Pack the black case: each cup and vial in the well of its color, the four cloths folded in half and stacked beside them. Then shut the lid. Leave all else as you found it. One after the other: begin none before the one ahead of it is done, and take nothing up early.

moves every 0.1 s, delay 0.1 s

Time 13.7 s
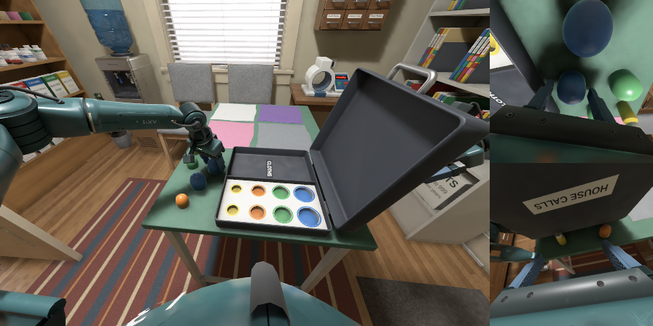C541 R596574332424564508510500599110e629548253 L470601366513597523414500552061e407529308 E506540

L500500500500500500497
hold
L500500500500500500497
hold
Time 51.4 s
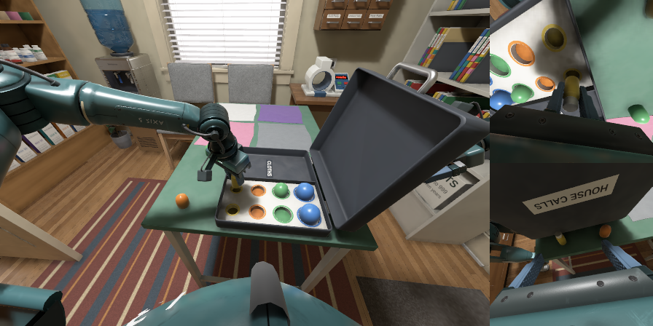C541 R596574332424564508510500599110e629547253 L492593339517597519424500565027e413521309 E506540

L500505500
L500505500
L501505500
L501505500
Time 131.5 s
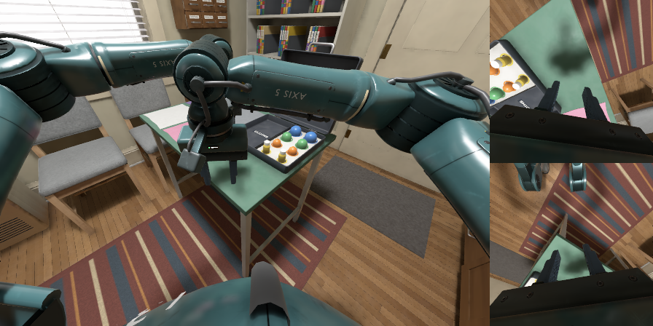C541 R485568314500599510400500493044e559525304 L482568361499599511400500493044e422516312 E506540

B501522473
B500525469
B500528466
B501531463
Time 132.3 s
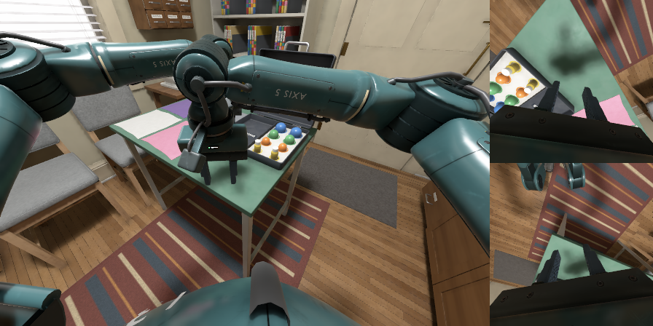C541 R485568314500599510400500493044e559525303 L482568362499599511400500493044e422516313 E506540

B502539453
B502539452
B501538452
B501538453
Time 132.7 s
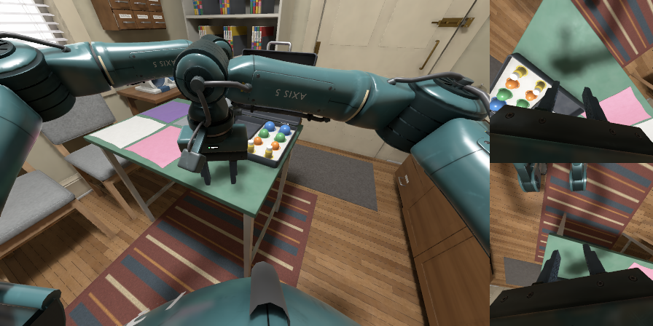C541 R485568314500599510400501493044e559525303 L482568361499599511400500493044e422516312 E506540

B501537455
B501535457
B501533459
B501532461
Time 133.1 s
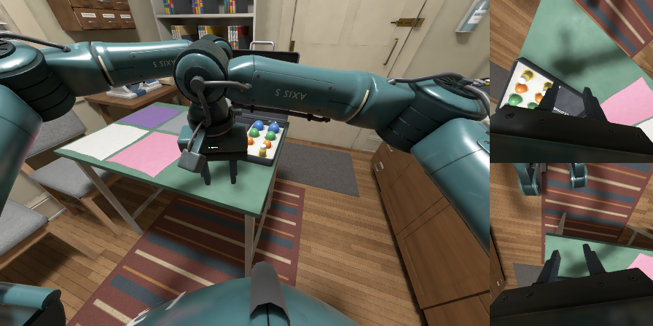C541 R485568314500599510400501493044e559525303 L482568361499599511400500493044e422516312 E506540

B501529464
B501526468
B500522473
B500519477
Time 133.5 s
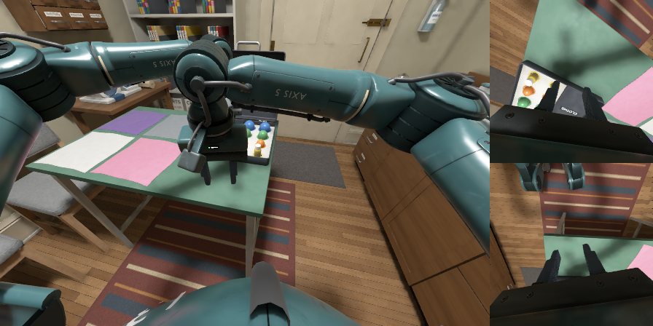C541 R485568314500599510400500493044e559525303 L482568361499599511400500493044e422516312 E506540

B500516481
B500512485
B500507491
B500503496
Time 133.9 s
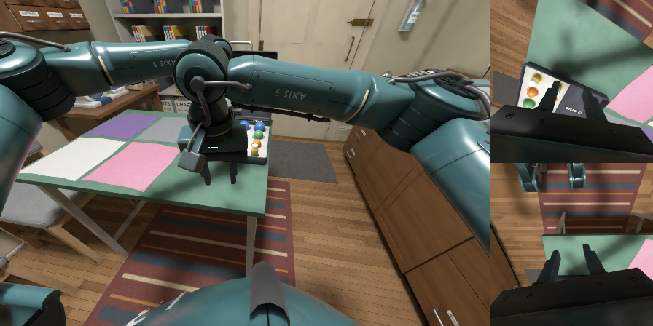C541 R485568314500599510400501493044e560525304 L482568361499599511400500493044e422516311 E506540

B500502499
B500503499
B501506499
B501509498
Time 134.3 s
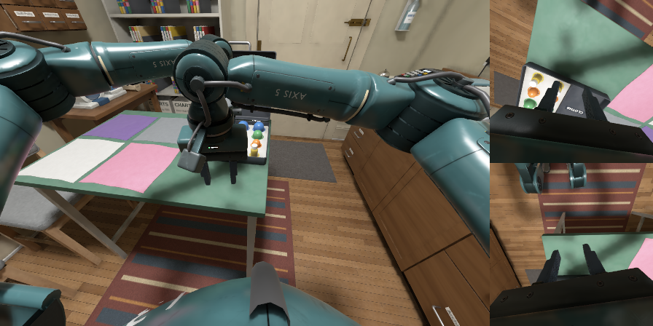C541 R485568314500599510400500493044e559525304 L482568361499599511400500493044e422516311 E506540

B502513497
B502515496
B502518496
B502520495
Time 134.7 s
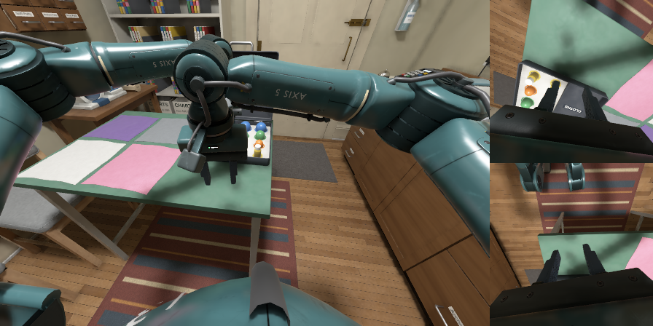C541 R485568314500599510400501493044e559525304 L482568361499599511400500493044e421516311 E506540

B502523494
B503525494
B503527493
B503529493
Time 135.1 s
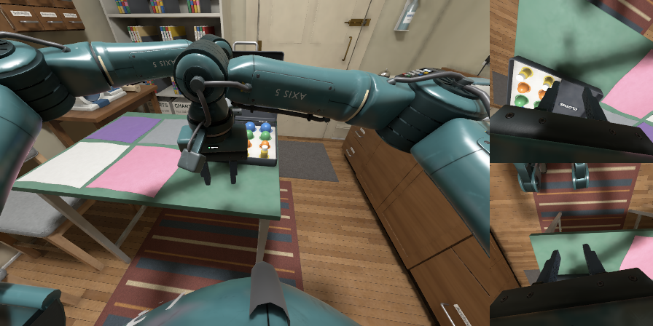C541 R485568314500599510400500493044e558525304 L482568361499599511400500493044e421516312 E506540

B503531492
B504533492
B504535491
B504536491
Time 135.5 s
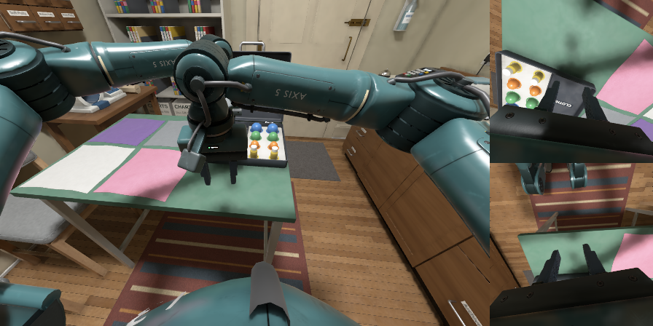C541 R485568314500599510400500493044e558525304 L482568361499599511400500493044e420516312 E506540

B505537491
B505538491
B505539491
B504540490
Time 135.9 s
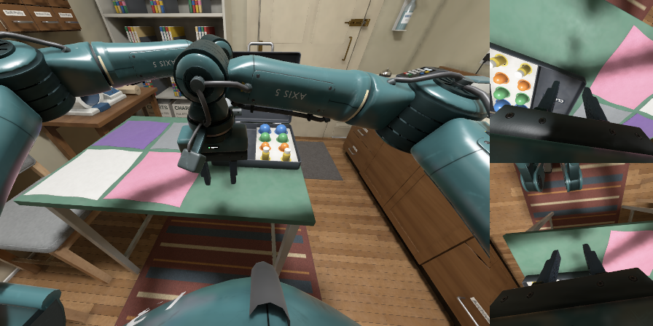C541 R485568314500599510400500493044e558525304 L482568361499599511400500493044e420516312 E506540

B504540490
B504540490
B505540490
B505540490
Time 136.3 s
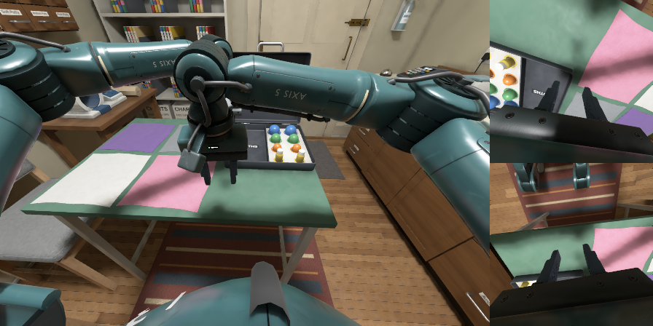C541 R485568314500599510400500493044e558525304 L482568361499599511400500493044e420516312 E506540

B505540491
B504539491
B504538491
B504537490
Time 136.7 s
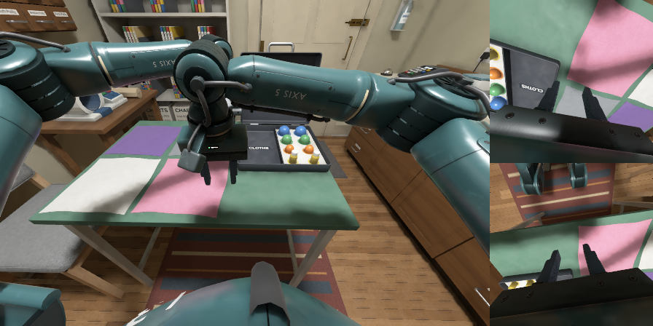C541 R485568314500599510400501493044e558525304 L482568361499599511400500493044e421516312 E506540

B505536491
B504534492
B504532492
B503530492
